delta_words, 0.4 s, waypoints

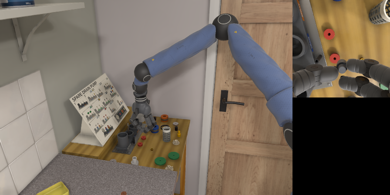R -48 693 1126, 1 100 0, 85 -1 -52, 5, tips 0 -16 159, 15 17 160, -15 7 159. Base. Camera 795, -2 40 92, 100 4 0

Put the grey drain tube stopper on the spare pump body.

R left 59 down 35 away 16 tipleft 1 close 5t500503498i500495498m500500500 B500500500
